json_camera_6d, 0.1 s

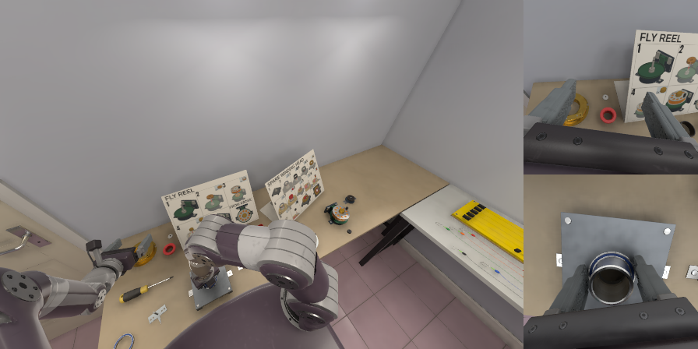R -228 444 747, -13 62 77, 74 -46 49, 64. L -467 243 636, -17 -26 95, 98 -12 14, 94. Base. Camera 886, 0 -73 -69
{"right": {"position": [-0.228, 0.444, 0.747], "rotation": [-0.664, -0.632, 0.399, 0.737, -0.461, 0.495], "gripper": 0.064}, "left": {"position": [-0.467, 0.243, 0.636], "rotation": [-0.078, -0.959, -0.273, 0.983, -0.120, 0.138], "gripper": 0.094}, "base": [0.000, 0.000, 0.000]}

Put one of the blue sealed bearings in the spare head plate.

{"right": {"position": [-0.228, 0.443, 0.747], "rotation": [-0.664, -0.633, 0.399, 0.737, -0.461, 0.494], "gripper": 0.077}, "left": {"position": [-0.467, 0.243, 0.636], "rotation": [-0.077, -0.959, -0.273, 0.983, -0.119, 0.139], "gripper": 0.094}, "base": [0.000, 0.000, -0.001]}
